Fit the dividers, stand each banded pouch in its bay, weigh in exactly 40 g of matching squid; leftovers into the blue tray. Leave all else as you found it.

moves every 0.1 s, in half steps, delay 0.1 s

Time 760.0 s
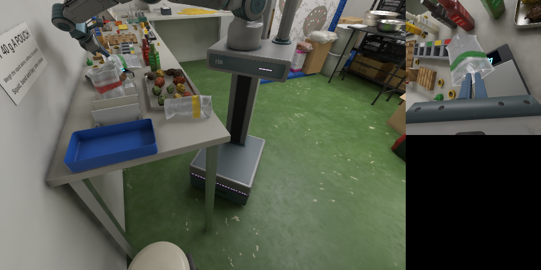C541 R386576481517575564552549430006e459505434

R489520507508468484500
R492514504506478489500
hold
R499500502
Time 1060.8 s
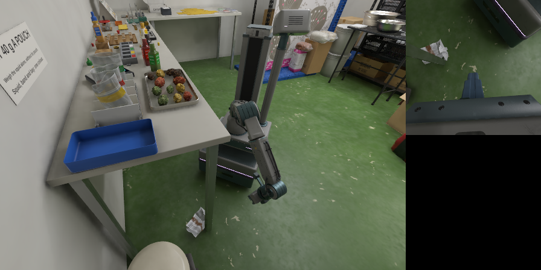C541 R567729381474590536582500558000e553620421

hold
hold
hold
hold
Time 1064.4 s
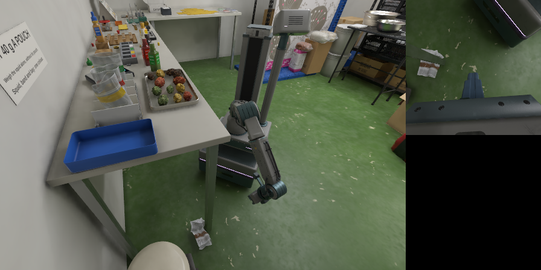C541 R567729381474590536582500558000e553620421

hold
hold
hold
hold
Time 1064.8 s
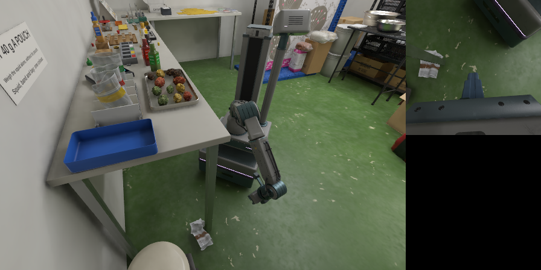C541 R567729381474590536582500558000e553620421

hold
hold
hold
hold
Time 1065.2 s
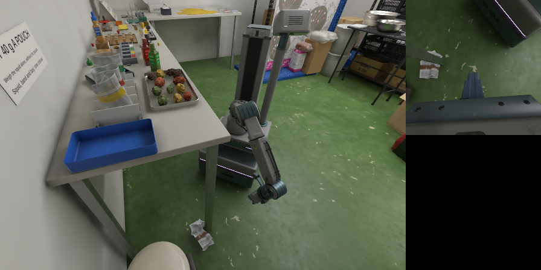C541 R567729381474590536582500558000e553620421

hold
hold
hold
hold
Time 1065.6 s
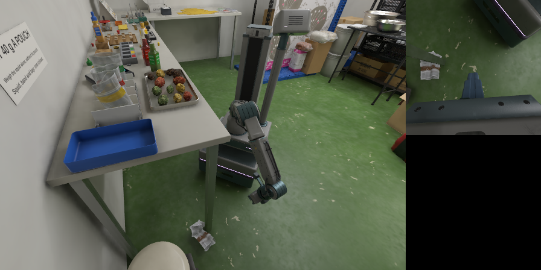C541 R567729381474590536582500558000e553620421

hold
hold
hold
hold
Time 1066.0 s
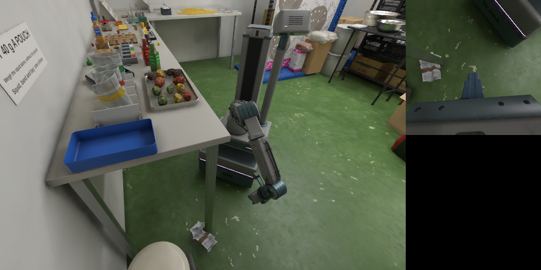C541 R567729381474590536582500558000e553620421

hold
hold
hold
hold
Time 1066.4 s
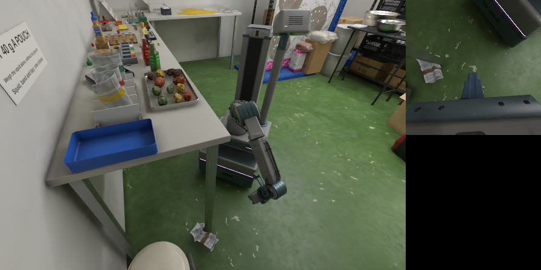C541 R567729381474590536582500558000e553620421

hold
hold
hold
hold
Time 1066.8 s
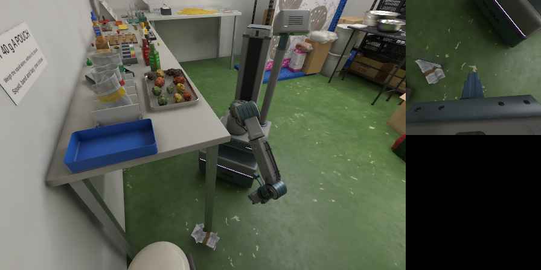C541 R567729381474590536582500558000e553620421

hold
hold
hold
hold
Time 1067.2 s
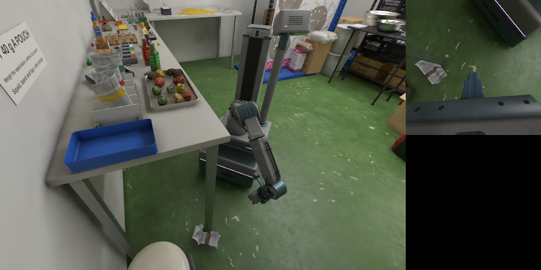C541 R567729381474590536582500558000e553620421

hold
hold
hold
hold
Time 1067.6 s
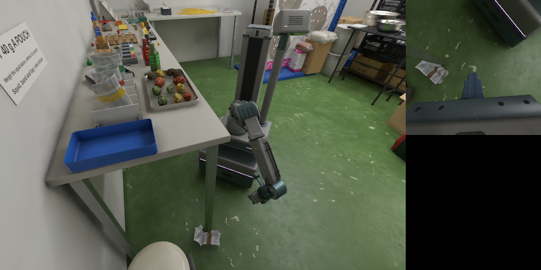C541 R567729381474590536582500558000e553620421

hold
hold
hold
hold
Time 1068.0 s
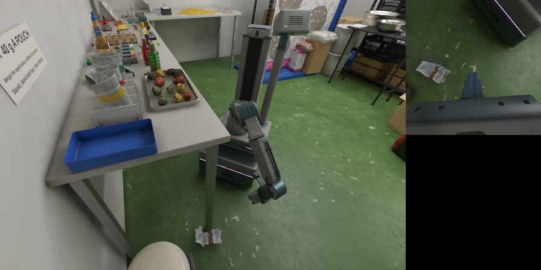C541 R567729381474590536582500558000e553620421

hold
hold
hold
hold
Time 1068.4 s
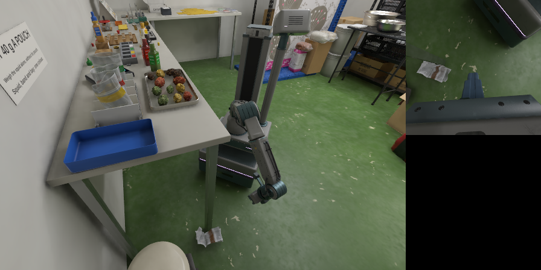C541 R567729381474590536582500558000e553620421

hold
hold
hold
hold
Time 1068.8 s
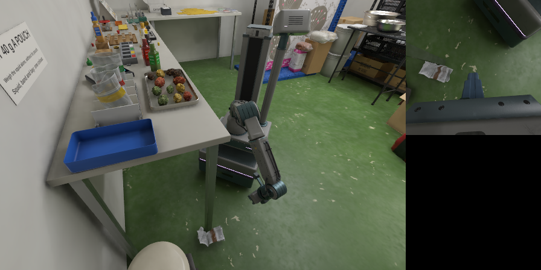C541 R567729381474590536582500558000e553620421

hold
hold
hold
hold
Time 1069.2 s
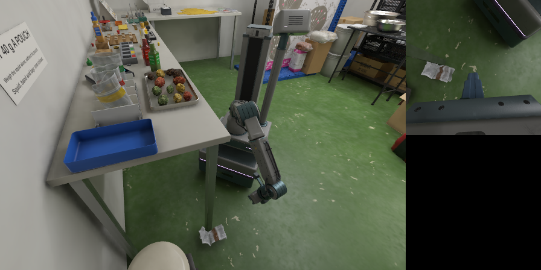C541 R567729381474590536582500558000e553620421

hold
hold
hold
hold
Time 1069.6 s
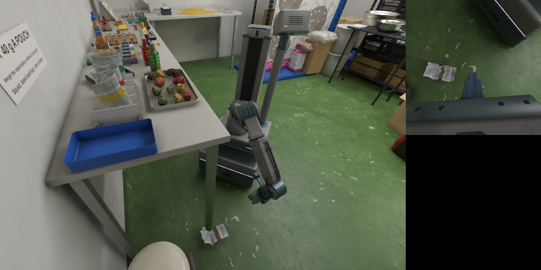C541 R567729381474590536582500558000e553620421

hold
hold
hold
hold
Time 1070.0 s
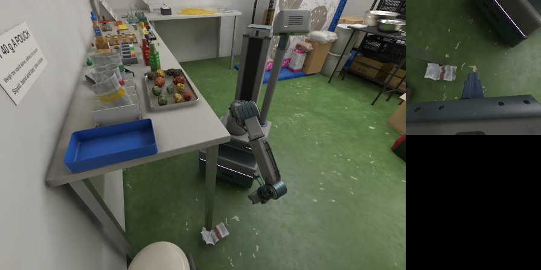C541 R567729381474590536582500558000e553620421

hold
hold
hold
hold
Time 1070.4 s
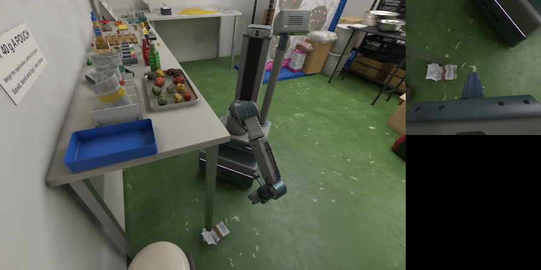C541 R567729381474590536582500558000e553620421

hold
hold
hold
hold
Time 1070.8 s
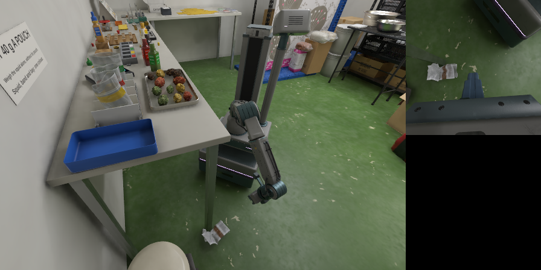C541 R567729381474590536582500558000e553620421

hold
hold
hold
hold
